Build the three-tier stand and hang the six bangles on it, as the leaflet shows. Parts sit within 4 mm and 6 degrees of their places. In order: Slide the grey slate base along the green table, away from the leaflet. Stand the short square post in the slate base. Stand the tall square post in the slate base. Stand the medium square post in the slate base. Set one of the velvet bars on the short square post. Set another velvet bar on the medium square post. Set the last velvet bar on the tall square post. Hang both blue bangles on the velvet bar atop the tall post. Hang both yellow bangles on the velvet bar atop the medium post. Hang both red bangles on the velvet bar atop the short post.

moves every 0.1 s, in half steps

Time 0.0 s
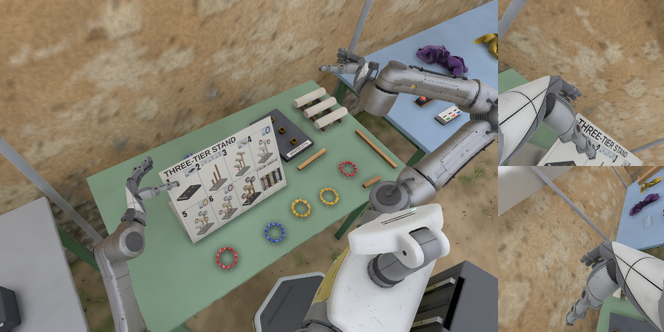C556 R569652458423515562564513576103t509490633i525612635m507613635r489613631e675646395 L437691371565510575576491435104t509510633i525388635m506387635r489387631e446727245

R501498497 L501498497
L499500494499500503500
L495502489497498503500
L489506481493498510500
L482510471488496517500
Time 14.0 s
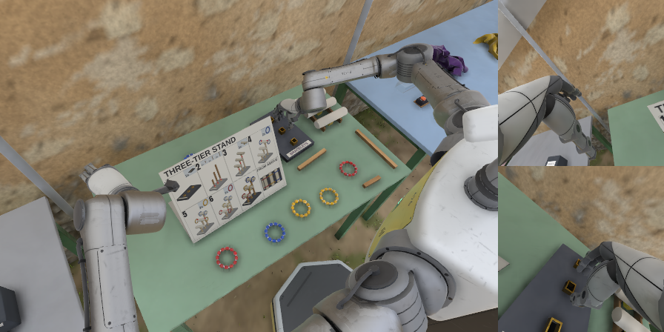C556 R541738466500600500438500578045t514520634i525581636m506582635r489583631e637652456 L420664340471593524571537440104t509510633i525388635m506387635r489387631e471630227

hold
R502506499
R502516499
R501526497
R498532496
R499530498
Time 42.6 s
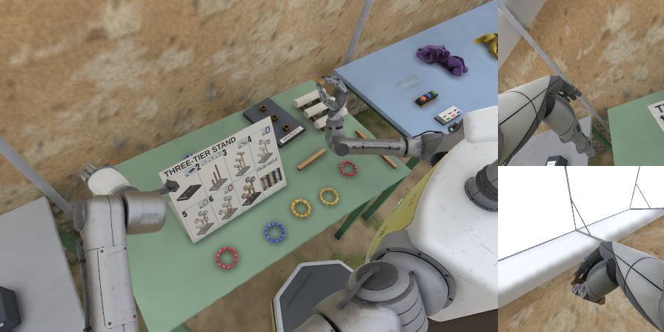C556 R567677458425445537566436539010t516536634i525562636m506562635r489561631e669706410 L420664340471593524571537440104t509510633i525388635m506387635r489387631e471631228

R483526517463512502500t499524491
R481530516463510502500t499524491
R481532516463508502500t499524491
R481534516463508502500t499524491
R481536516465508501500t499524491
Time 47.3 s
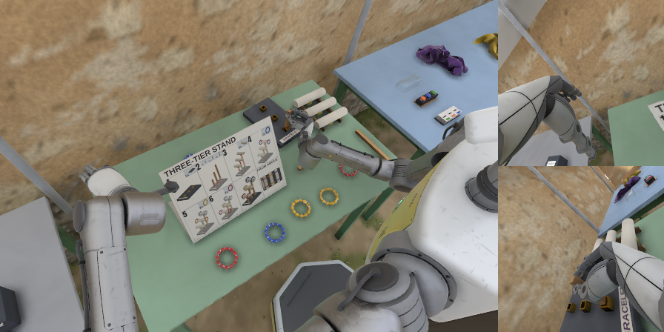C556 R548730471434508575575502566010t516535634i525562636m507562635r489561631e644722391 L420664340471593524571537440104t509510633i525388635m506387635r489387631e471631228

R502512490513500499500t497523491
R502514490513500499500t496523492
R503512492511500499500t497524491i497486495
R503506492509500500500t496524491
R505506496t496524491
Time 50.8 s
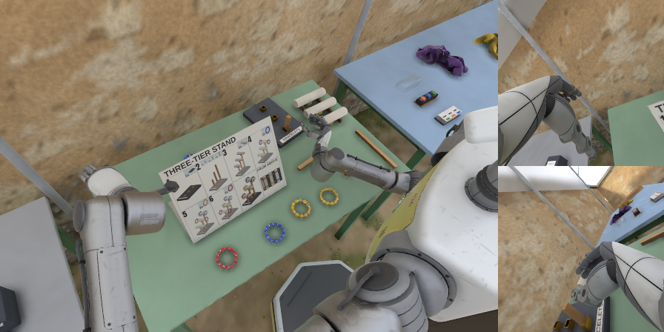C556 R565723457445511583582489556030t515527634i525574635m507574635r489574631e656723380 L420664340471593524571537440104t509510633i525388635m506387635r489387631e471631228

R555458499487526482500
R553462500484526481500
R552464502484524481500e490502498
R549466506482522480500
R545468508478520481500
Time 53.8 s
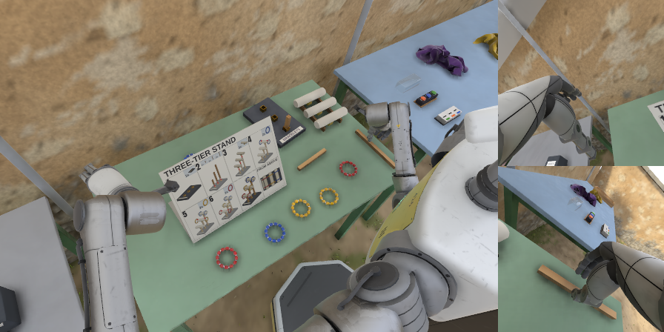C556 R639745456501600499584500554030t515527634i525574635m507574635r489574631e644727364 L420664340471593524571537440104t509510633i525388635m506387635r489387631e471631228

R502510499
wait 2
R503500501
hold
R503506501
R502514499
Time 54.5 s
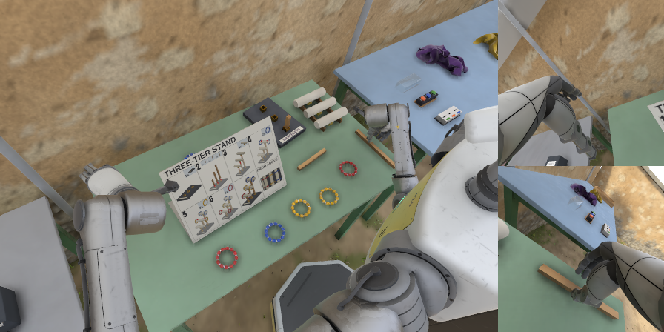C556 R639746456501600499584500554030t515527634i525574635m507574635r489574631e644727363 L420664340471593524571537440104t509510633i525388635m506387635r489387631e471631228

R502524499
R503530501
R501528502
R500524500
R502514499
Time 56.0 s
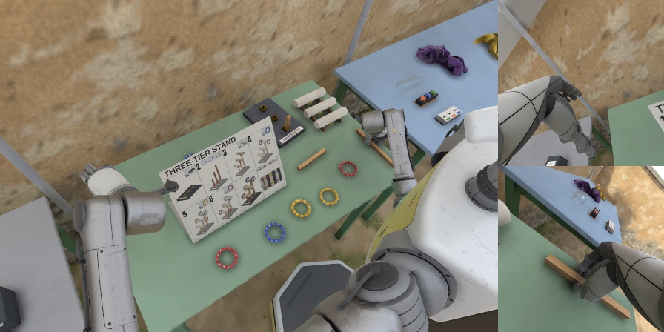C556 R638754456501600498584500554011t517540631i524568634m506568634r489568632e644727361 L420664340471593524571537440104t509510633i525388635m506387635r489387631e471631228

Rt500513496m500495499r500495498
Rt500514495i499489497m500495499
Rt501516495i499489497m500495499r500497499
Rt501517494i499489497m500495499r500499500
Rt501517494
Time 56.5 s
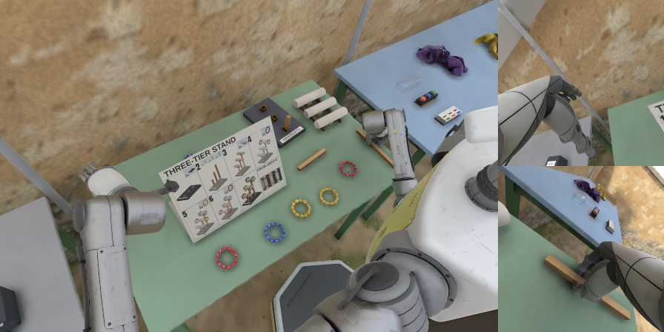C556 R639754456501600499584500554011t517539632i524566635m506566635r488566631e644727360 L420664340471593524571537440104t509510633i525388635m506387635r489387631e471631228

Rt501518493i499488496m500494498r500498499
R502500499t501518493i499487496
R502496499t501518493
R502484499t501518493
R501472502t501518493
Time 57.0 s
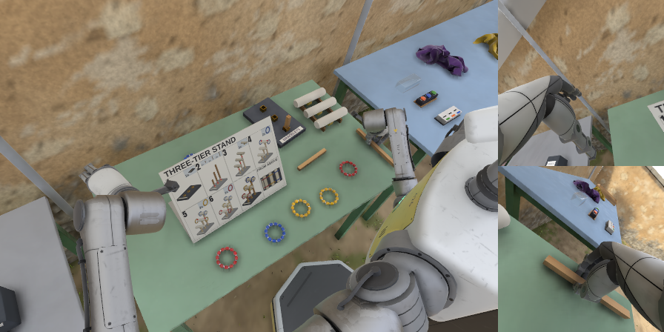C556 R638752456500600498584500554011t517539633i525566635m507566635r488566631e644727361 L420664340471593524571537440104t509510633i525388635m506387635r489387631e471631228

R489462505504502500500t501519493r500499500
R475454512509504500500t501519493
R455454521514506502500t501519493
R436460529521508501500t501518493r500498499
R421468534526506503500t501518493
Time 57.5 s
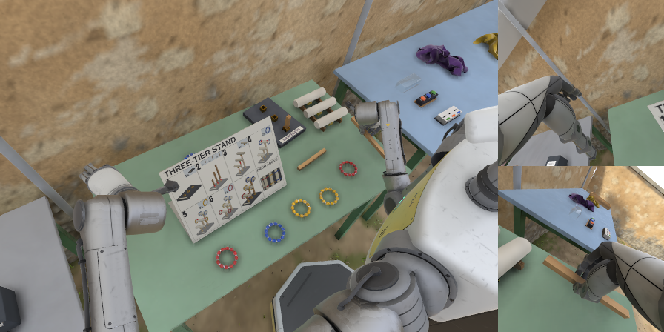C556 R626741462500599512586494550011t517539633i525566635m507566635r488567631e637727366 L420664340471593524571537440104t509510633i525388635m506387635r489387631e471631228

R414472538529506504500t501518493e455498523
R412474539529506506500t501519493e472496531
R415474540529506506500t501519493r500499500e469496528
R419470535532506507500t501518493
R420464533533506509500t501518493m500493498
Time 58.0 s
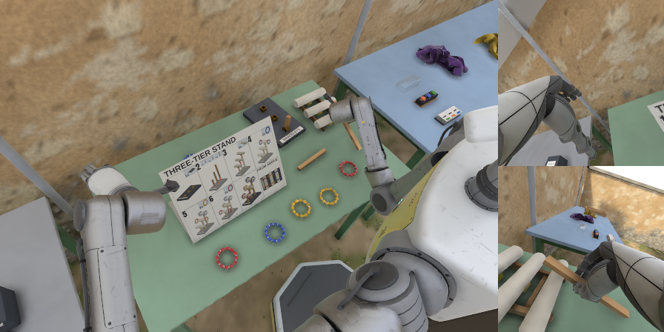C556 R603733473496592539590486542011t517539633i525566635m507566635r488567631e626726371 L420664340471593524571537440104t509510633i525388635m506387635r489387631e471631228

R427458527533506509500t501518493r500498500e476494524
R438454522535506508500t501519493e490494531
R449448519535506508500t501519493e483494521
R458446513533508509500t501519493r500497499e475494512
R462442509533508509500t501519493e491494524
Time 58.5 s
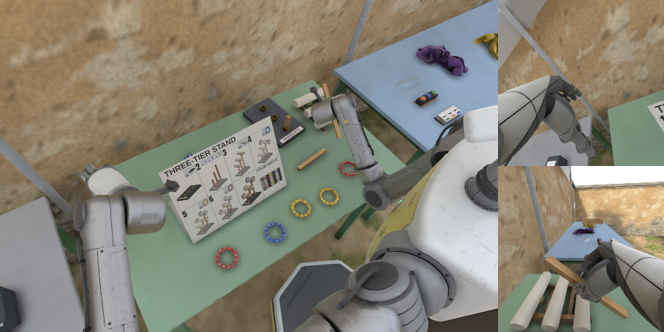C556 R588720479493577563593482532010t517539633i525566635m507566635r488567632e620724376 L420664340471593524571537440104t509510633i525388635m506387635r489387631e471630227

R465440505533506509500t501519493e503494530
R468442506533502509500t501519493m499494497e495496522
R464444508532500512500t501519493e497494526
R455448512530496513500t501519493e506492541
R448456517528492513500t501519493e511488552
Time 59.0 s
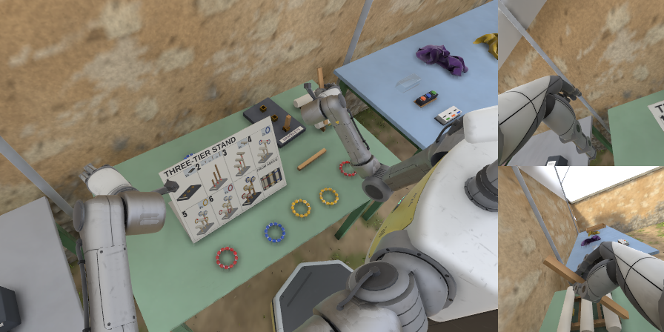C556 R575703482487552585595483525011t517539633i525565635m506566635r488566631e621723384 L420664340471593524571537440104t509510633i525388635m506387635r489387631e471630227

R438466524527486516500t501519492r500498500e512484559
R429474528525482517500t501519492e515478570
R422484532521478517500t501519493e504478560
R416490537517474517500t501519493e487482543
R412498539515472517500t501519493r501497499e473486522
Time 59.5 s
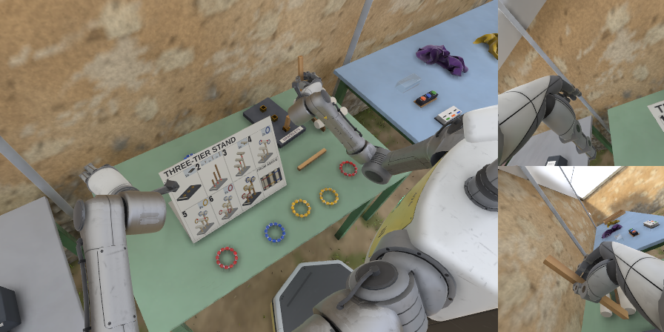C556 R553697491465530589591491539011t517539633i525566635m506566635r488566632e621718399 L420664340471593524571537440104t509510633i525388635m506387635r489387631e471630227

R408502540513470518500t501519493e467486515
R408508540510470517500t501519493e471484522
R416512541508470516500t501519493
R427520538505472515500t501519493
R440526532502474514500t501519492r500498500
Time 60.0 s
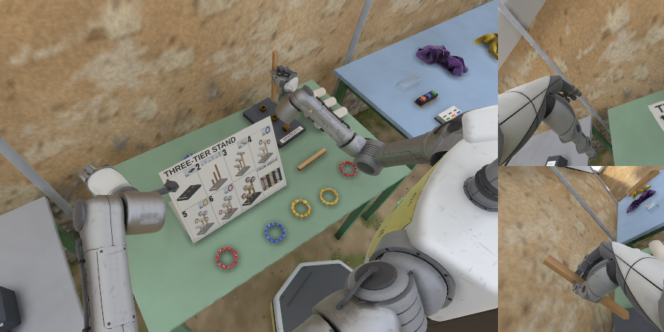C556 R529700501440516579579500561011t517539633i525565635m506566635r489566632e614714405 L419664340471593524571537440104t509510633i525388635m506387635r489387631e471630227

R461532520500482509500t501519492
R480534509500490504500t501519493
R495528503t501519493m500493497r500497499
R500518500t501519493
R502510499t501519493
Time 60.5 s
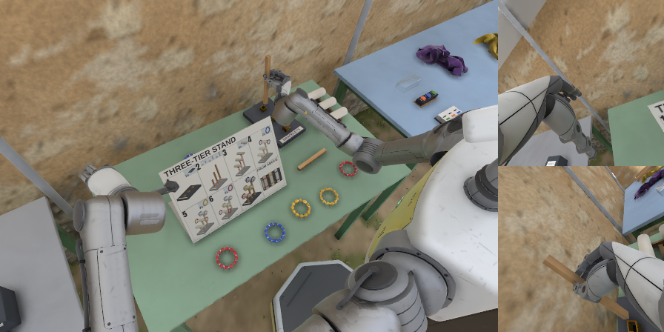C556 R524707503435513574575502566011t517539633i525565635m507566635r489566632e613713406 L420664340471593524571537440104t509510633i525388635m506387635r489387631e471630227

Rt501519493
Rt501519492
Rt501519492
Rt501519493
Rt501519493
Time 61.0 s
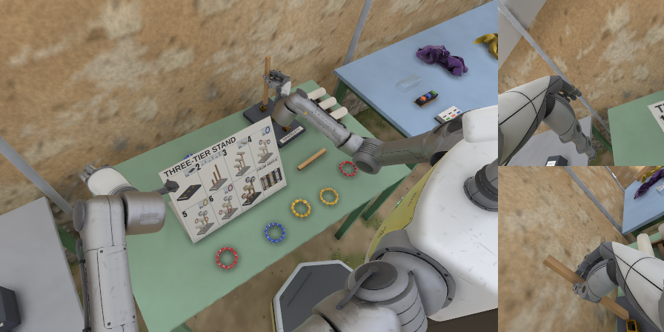C556 R524707503435513574575502566010t517539633i525565635m507566635r489566632e613713406 L420664340471593524571537440104t509510633i525388635m506387635r489387631e471630227

R504498500t501519493
Rt501519493
R504498500t501519493
R504498500t501519493
Rt501520493
Rt501520493
R502498499499500503500t501519492
R501500497494500505500t501519492
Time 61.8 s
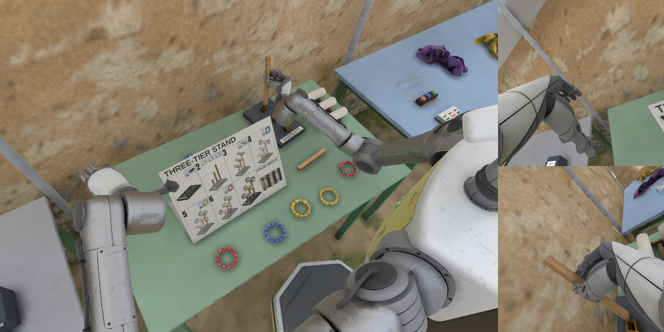C556 R524707503434513574575503566010t517539633i525565635m507566635r489566632e613713406 L420664340471593524571537440104t509510633i525388635m506387635r489387631e471630227

R501502497487500506500t501519492
R499502498485500507500t501519493
R499502498489500505500t501519493
R502502499t501519493
R504504500t501519493
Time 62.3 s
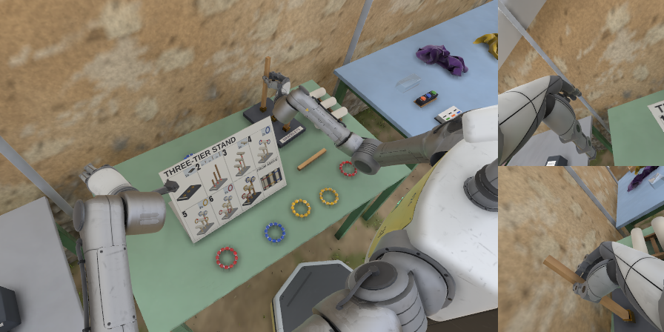C556 R523709502434517573575512565011t517538633i525565635m507566635r489566632e612713405 L420664340471593524571537440104t509510633i525388635m506387635r489387631e471630227

R505504502t501520493
R504502505t501520493
R503502505t501520492
R503502505t501520492
R504500505t501520492
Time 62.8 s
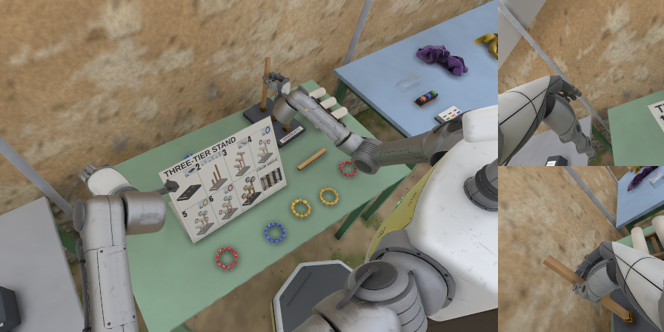C556 R523710503434517573575512565010t517539633i525565635m507566635r489566632e612713406 L420664340471593524571537440104t509510633i525388635m506387635r489387631e471630227

R503500503t501519492
R503502497504500500500t501519492
R502502490509500500500t501519492
R503502488511500499500t501519493
R503502488509500500500t501519493r499498500
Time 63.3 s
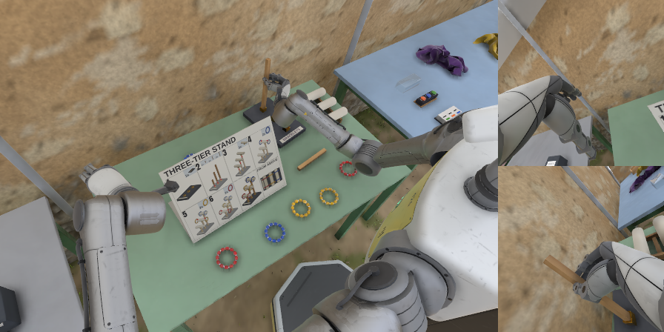C556 R523710502434513574575508566010t517539633i525566635m507565635r489565632e612714404 L420664340471593524571537440104t509510633i525388635m506387635r489387631e471630227

R501502488509500500500t502519493
R501500488509500500500t502520492
R501502488509500500500t502520492r500497499
R501502488508502498500t502520492
R503502488506502499500t502519492
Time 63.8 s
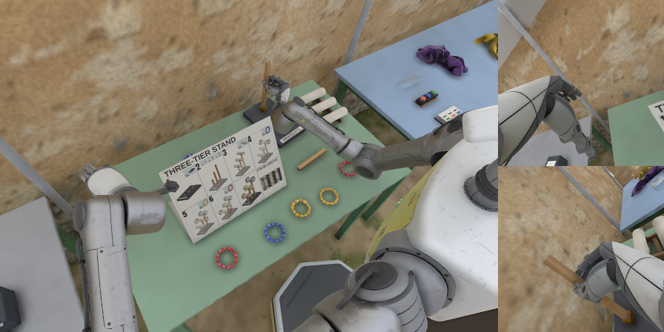C556 R523711499434508575575502566010t517539633i525565635m507565635r488565632e613715402 L420664340471593524571537440104t509510633i525388635m506387635r489387631e471630227

R503502488507500501500t502519493
R502504490509500500500t502519493
R502504490506500499500t502519493
R502504490504500500500t502520492
R502506495t502520492e503496512
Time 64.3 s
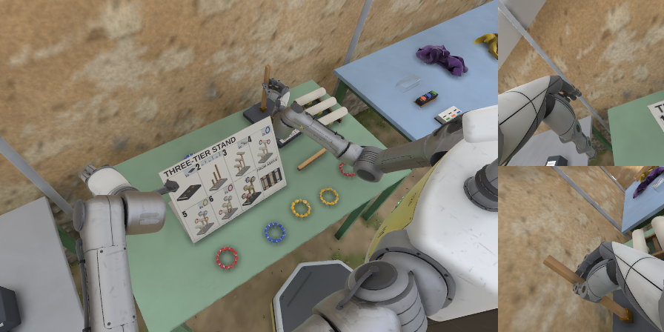C556 R523712496434504575575499566010t517539633i525565635m507566635r488565632e613716399 L420664340471593524571537440104t509510633i525388635m506387635r489387631e471630227

R504508498t502520492e504492518
R503508503t502520492
R503510501t501520492
Rt501519493
Rt501519493
Rt501520493
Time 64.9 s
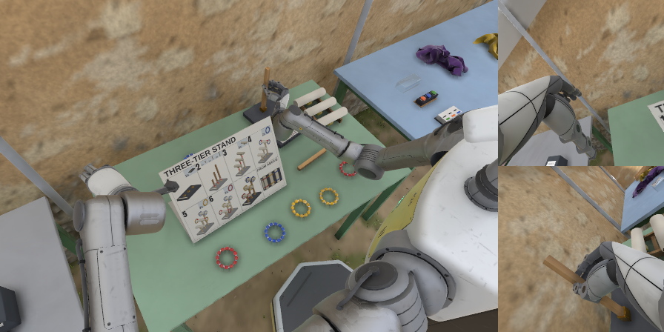C556 R523714496434503575575499566010t517538633i525565635m507565635r488565632e614715401 L420664340471593524571537440104t509510633i525388635m506387635r489387631e471630227

Rt501520492
Rt501514495i499491497m500496498r500498499
Rt500504498i500497499m500499499r500499500
Rt500499500i500501500m500501500r500501500
hold
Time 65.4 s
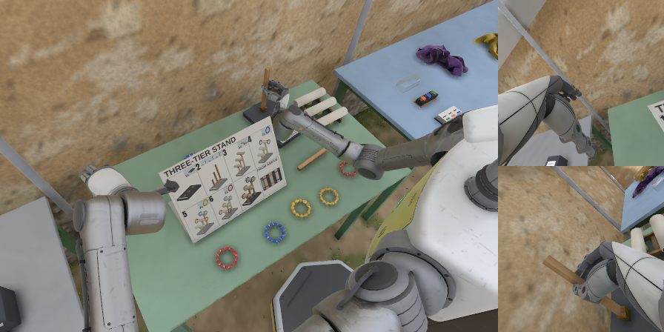C556 R523714496434504575575499566014t516537633i525567635m507567635r488566633e614715401 L420664340471593524571537440104t509510633i525388635m506387635r489387631e471630227

Rt500499500i500501500m500501500r500501500
Ri500501500m500501500r500502500
Rt500497500i500503500m500503500r500504500
Rt499494500i500506500m500506500r500507499
Rt499494501i500505500r500507499
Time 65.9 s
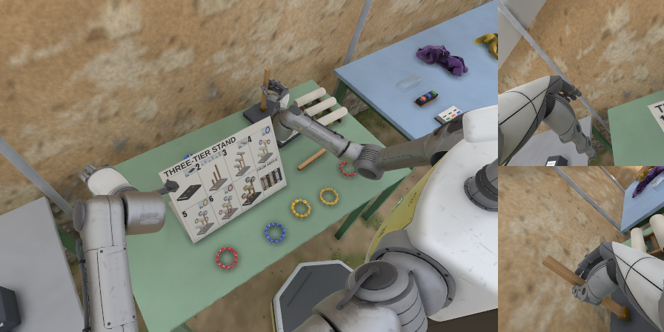C556 R523715496434504575575499566023t516532633i525571635m507571635r488572632e614715401 L420664340471593524571537440104t509510633i525388635m506387635r489387631e471630227

Rt499495501r500504499
R504498498
R506498495
R513498490t500499500
R521496479
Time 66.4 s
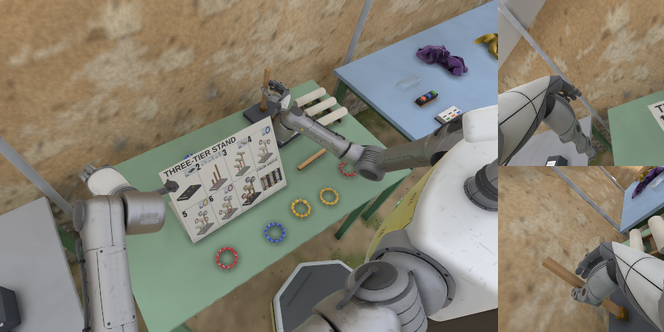C556 R524714494434504575575499566028t515528634i525573635m507573635r488575631e615716400 L419664340471593524571537440104t509510633i525388635m506387635r489387631e471630227

R529492471502498499500
R532484465504498500500
R534474464507496501500
R531466468512490503500
R526460475520484504500
